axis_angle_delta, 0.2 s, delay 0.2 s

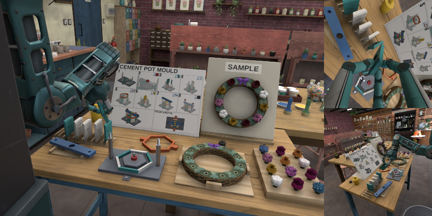R 432 -11 190, 54 -1 -84, 40 -88 27, 14, tips 0 -19 152, 11 6 150, -13 8 151. Base. Camera -337 -325 520, 92 11 -37, 14 -99 4

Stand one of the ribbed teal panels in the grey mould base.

position: -2.1 -5.7 -0.9; rotation: 0.39 0.44 -0.81 40.2; gripper: 0.0; thumb: -0.1 1.4 -0.7; index: 0.2 -0.3 0.0; middle: 0.4 -0.8 -0.4
